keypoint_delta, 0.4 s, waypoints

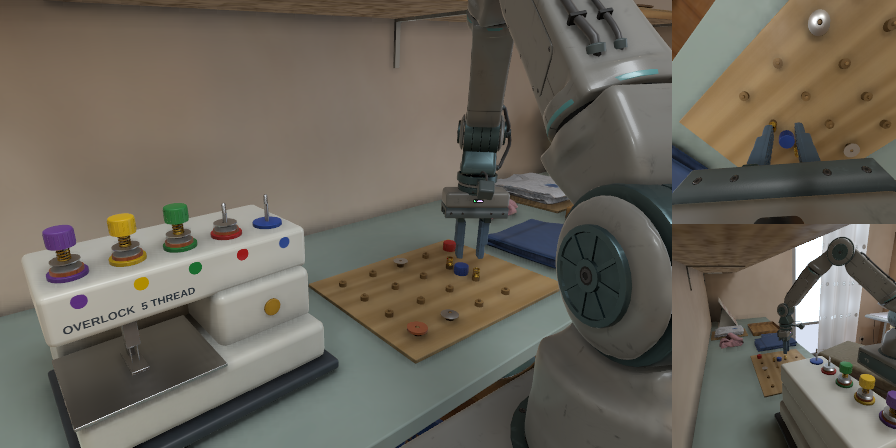R 248 342 792, -1 100 0, -100 -1 4, 28. Base. Camera 418, -1 34 94, 100 2 0

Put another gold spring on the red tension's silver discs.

R520516511498500505507500500 B500500500
